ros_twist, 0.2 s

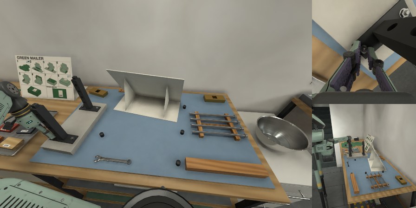R 562 524 67, -2 -18 -98, -76 -64 14, 13. Base. Camera 240 3 557, 75 3 -66, 3 -100 0

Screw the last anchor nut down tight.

twist: {linear: {x: 0.005, y: 0.005, z: 0.000}, angular: {x: -0.06, y: -0.37, z: -2.05}}
gripper: {position: 0.011}
cmd_vel: {linear: {x: 0.000, y: 0.000}, angular: {z: 0.00}}
